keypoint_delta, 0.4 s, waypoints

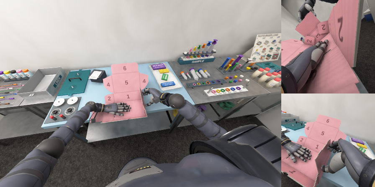R 32 494 371, -51 85 10, -24 -25 94, 63, tips 15 8 124, 21 87 125, 4 86 125, -12 86 121, -27 88 109. L -167 685 363, 42 90 7, -90 42 -10, 30, tips 56 -104 74, 27 -143 97, 4 -153 102, -18 -145 98, -40 -123 85. Base. Head -19 50. Camera 1492, 0 76 65, 100 0 0

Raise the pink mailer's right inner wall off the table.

R507495503503500500506506493t500504500i500497500m500499500r500498500l500498500 L502505500506497499481511496t500500500i501506507m501506506r500500499l500500500 B500500500 E501500
